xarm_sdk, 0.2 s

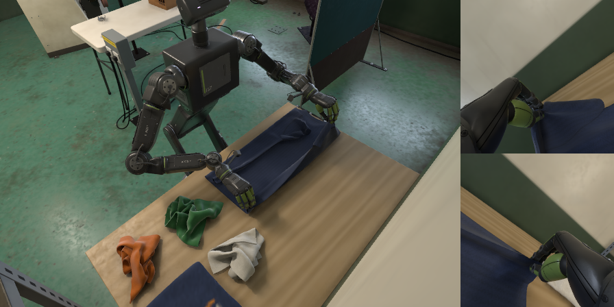R 517 -211 870, 57 0 -82, 82 0 57, 0, tips 15 37 125, 22 52 126, 5 53 126, -13 47 121, -28 49 109. L 518 290 974, 58 2 -81, -81 0 -58, 0, tips 14 -38 125, 21 -50 126, 6 -50 127, -13 -47 122, -27 -49 109. Base. Camera 920 -639 1849, -50 42 -76, 68 73 -5
right.set_servo_cartesian([516.8, -210.6, 870.2, 145.0, 0.0, 89.7])
right.set_gripper_position(0)
right.move_thumb(15.1, 37.3, 124.5)
right.move_index(21.7, 52.0, 126.2)
right.move_middle(4.7, 52.5, 125.7)
right.move_ring(-12.7, 47.2, 121.5)
right.move_little(-28.0, 49.1, 109.3)
left.set_servo_cartesian([517.6, 289.7, 974.3, -144.5, 0.9, -89.6])
left.set_gripper_position(0)
left.move_thumb(13.9, -37.6, 124.8)
left.move_index(21.0, -50.3, 125.6)
left.move_middle(5.6, -49.6, 126.5)
left.move_ring(-12.8, -46.5, 122.1)
left.move_little(-27.2, -48.6, 109.4)
base.move(0.0, 0.0, 0.0)

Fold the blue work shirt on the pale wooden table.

right.set_servo_cartesian([506.7, -210.5, 869.1, 140.0, 0.0, 89.7])
right.move_thumb(19.9, 72.6, 106.8)
right.move_index(18.5, 28.8, 115.1)
right.move_middle(5.0, 41.7, 119.8)
right.move_little(-27.9, 49.1, 109.3)
left.set_servo_cartesian([486.5, 288.9, 972.1, -140.0, 0.9, -89.6])
left.move_thumb(19.2, -73.3, 107.1)
left.move_index(18.9, -28.8, 115.8)
left.move_middle(5.1, -37.9, 120.3)
left.move_little(-27.1, -48.5, 109.4)
